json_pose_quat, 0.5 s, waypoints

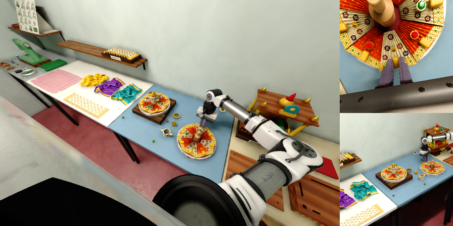R 716 51 853, -17 1 -98, 3 100 0, 13. Base. Camera 240 37 1451, 59 31 -74, 47 -88 0
{"arm": {"position": [0.716, 0.051, 0.853], "rotation": [0.087, -0.013, -0.996, -0.004], "gripper": 0.013}, "base": [0.000, 0.000, 0.000]}

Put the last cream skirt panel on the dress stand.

{"arm": {"position": [0.716, 0.051, 0.845], "gripper": 0.000}, "base": [0.000, -0.001, 0.000]}
